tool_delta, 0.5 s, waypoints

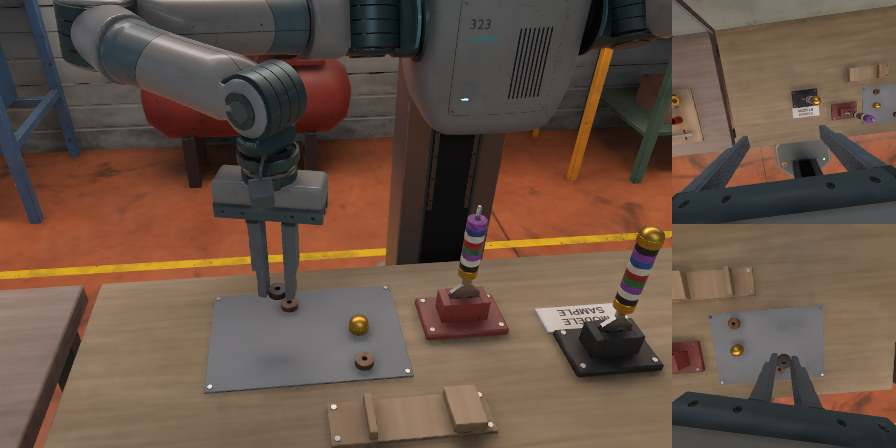R -76 491 563, 0 100 0, -99 0 13, 24. L 459 230 578, 0 100 0, -99 0 -13, 128. Camera 1333, 0 57 82, 100 0 0

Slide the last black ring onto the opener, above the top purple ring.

R463336389500500500496 L500500500500500500500
